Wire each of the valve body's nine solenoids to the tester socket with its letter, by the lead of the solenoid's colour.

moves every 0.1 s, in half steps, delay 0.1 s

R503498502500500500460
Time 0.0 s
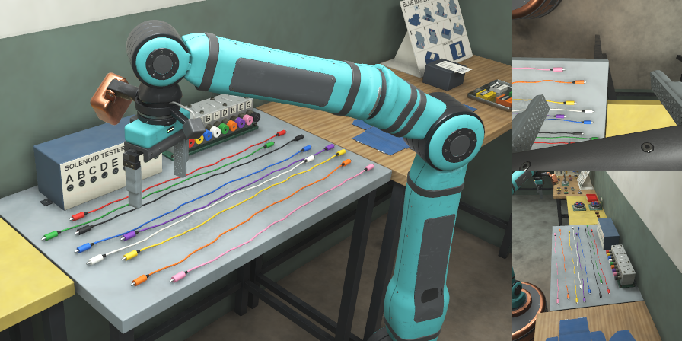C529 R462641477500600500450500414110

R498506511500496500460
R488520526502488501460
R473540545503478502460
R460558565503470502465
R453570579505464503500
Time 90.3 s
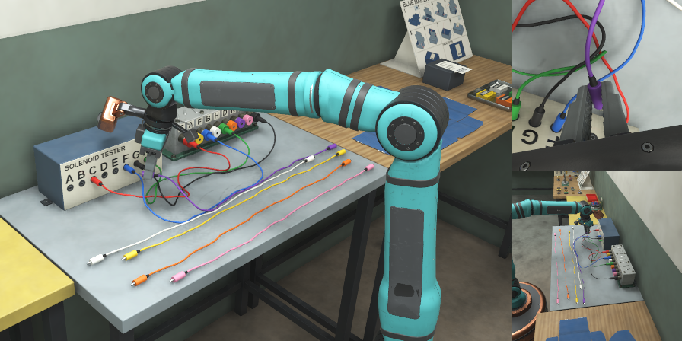C529 R442696585483598501489500401012

R527500579501546498500
R527502579501546498500
R524504580503548499500
R522506581502548501500
R516514579502548501500
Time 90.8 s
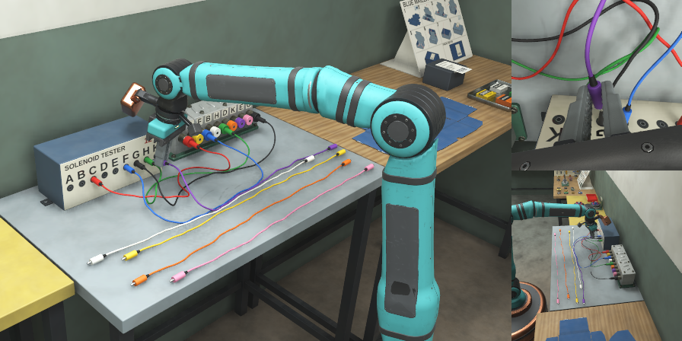C529 R448697604485598508453499412012

R511524576501546498500
R499534561501540498500
R492536542501530498500
R490526522502518501500
hold
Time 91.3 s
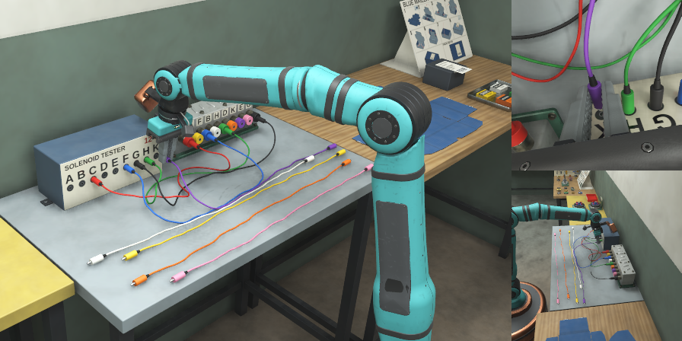C529 R447704616488599512431500428012

hold
R501498498
hold
hold
R496498502
R493498507
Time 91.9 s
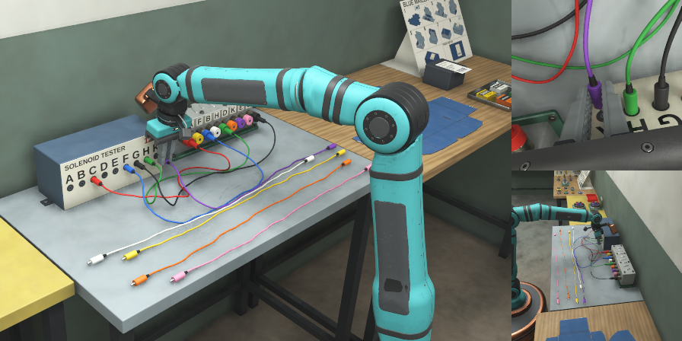C529 R447704616487598512430500428012

R488498511
R487498513
R486498515
R486500515
R486498515
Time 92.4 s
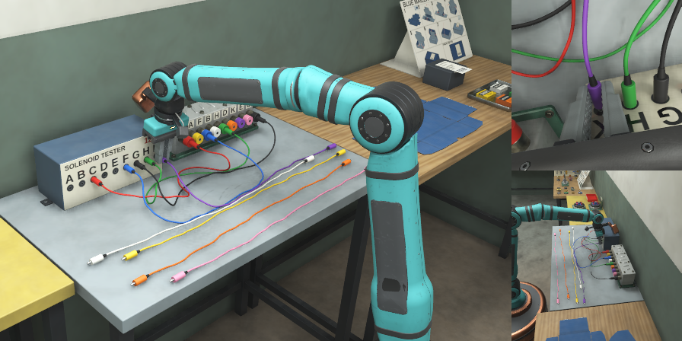C529 R445704618488599512430500428012

R486498515
R488498511502500501500
hold
hold
R498498503
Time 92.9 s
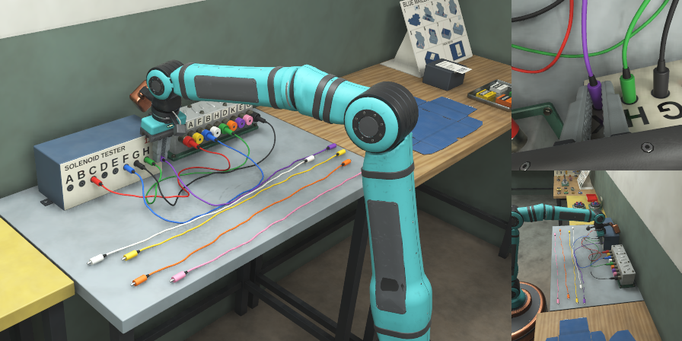C529 R444704619489599511430500428013

R501498498
R504498498
hold
hold
R503498499502500501510
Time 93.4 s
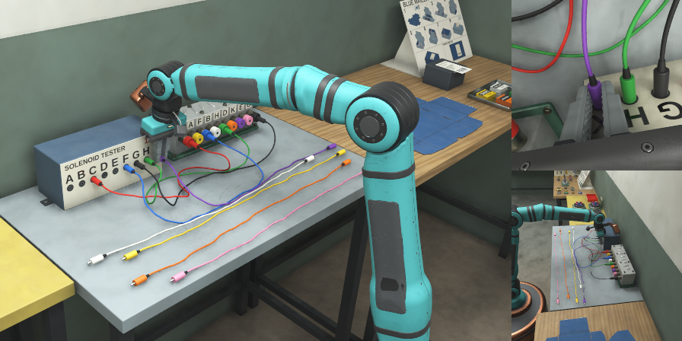C529 R444704619488599512430500428012

hold
hold
hold
R502494497
R510476495500506500500
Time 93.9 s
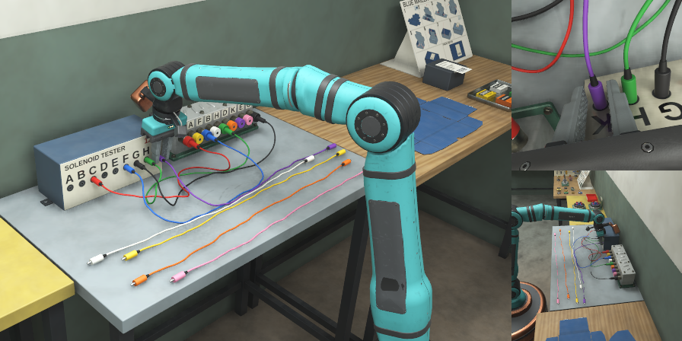C529 R444704619488598512430500428022

R525458495500512500500
R557448508500524500500
R586452525500534500500
R610466543500540500500
R623478553500544500500
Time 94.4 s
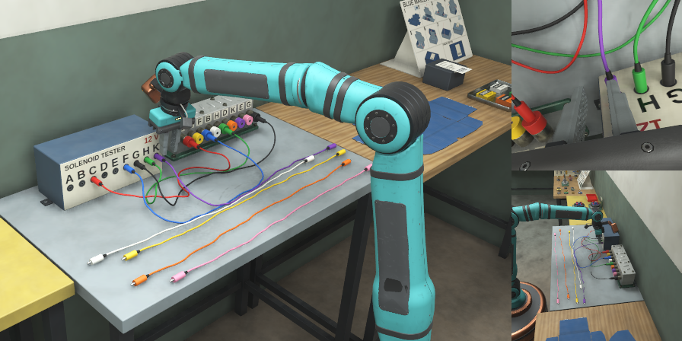C529 R451698620489598514422500437022

R625490557500544500500
R627494558501546498500
R627498558501546498500
R627498558501546498500
R628498559501544498500
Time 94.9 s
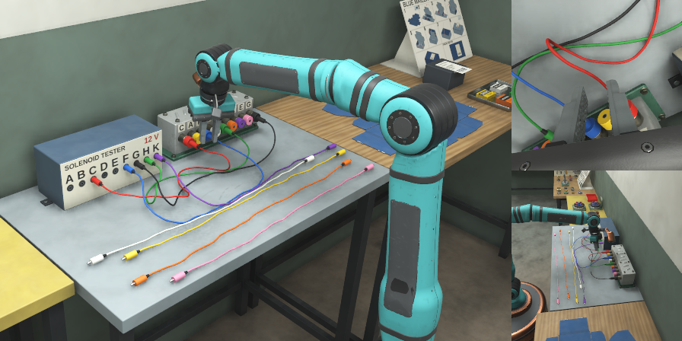C529 R477695632493598516406500465022

R627498561501544498500
R626498560501546498500
R626500560501546498500
R627500558501546498500
R627498558501546498500
